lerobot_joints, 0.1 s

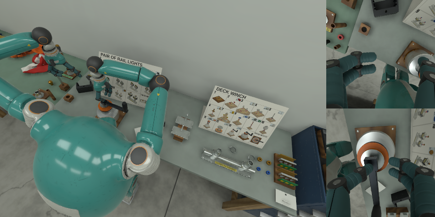R joints 113 17 -66 95 -79 94 -76, 308 133 204, -1 2 -100, 100 0 -1, 28, tips 0 -22 145, 12 22 146, -12 23 147. L joints 89 112 -55 124 -63 97 -26, 311 376 263, 0 0 -100, 42 -91 1, 77, tips 0 79 144, 12 -15 131, -12 -15 130. Torso joints 467. Base. Camera -119 -320 954, 54 14 -83, 37 -93 9
{"right_j1.pos": 113.4, "right_j2.pos": 16.7, "right_j3.pos": -66.4, "right_j4.pos": 95.3, "right_j5.pos": -78.9, "right_j6.pos": 94.4, "right_j7.pos": -76.1, "right_grip.pos": 22, "right_thumb_x.pos": 0.0, "right_thumb_y.pos": -22.3, "right_thumb_z.pos": 144.8, "right_index_x.pos": 11.5, "right_index_y.pos": 22.4, "right_index_z.pos": 146.2, "right_middle_x.pos": -11.5, "right_middle_y.pos": 22.6, "right_middle_z.pos": 146.9, "left_j1.pos": 89.1, "left_j2.pos": 111.7, "left_j3.pos": -55.4, "left_j4.pos": 124.4, "left_j5.pos": -62.6, "left_j6.pos": 96.8, "left_j7.pos": -26.1, "left_grip.pos": 61, "left_thumb_x.pos": 0.0, "left_thumb_y.pos": 79.1, "left_thumb_z.pos": 143.8, "left_index_x.pos": 11.5, "left_index_y.pos": -14.7, "left_index_z.pos": 130.6, "left_middle_x.pos": -11.5, "left_middle_y.pos": -15.0, "left_middle_z.pos": 130.3, "t1.pos": 466.9, "forward.pos": 0.0, "left.pos": 0.0, "turn_left.pos": 0.0}

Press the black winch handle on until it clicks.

{"right_j1.pos": 113.7, "right_j2.pos": 16.8, "right_j3.pos": -67.1, "right_j4.pos": 96.3, "right_j5.pos": -79.9, "right_j6.pos": 94.2, "right_j7.pos": -75.3, "right_grip.pos": 27, "right_thumb_x.pos": 0.0, "right_thumb_y.pos": -28.2, "right_thumb_z.pos": 147.8, "right_index_x.pos": 11.5, "right_index_y.pos": 22.5, "right_index_z.pos": 146.1, "right_middle_x.pos": -11.5, "right_middle_y.pos": 22.7, "right_middle_z.pos": 146.8, "left_j1.pos": 89.3, "left_j2.pos": 111.9, "left_j3.pos": -55.2, "left_j4.pos": 124.3, "left_j5.pos": -62.5, "left_j6.pos": 96.9, "left_j7.pos": -26.2, "left_grip.pos": 61, "left_thumb_x.pos": 0.0, "left_thumb_y.pos": 79.0, "left_thumb_z.pos": 143.8, "left_index_x.pos": 11.5, "left_index_y.pos": -14.8, "left_index_z.pos": 130.6, "left_middle_x.pos": -11.5, "left_middle_y.pos": -15.1, "left_middle_z.pos": 130.2, "t1.pos": 466.1, "forward.pos": -0.1, "left.pos": 0.0, "turn_left.pos": 0.0}
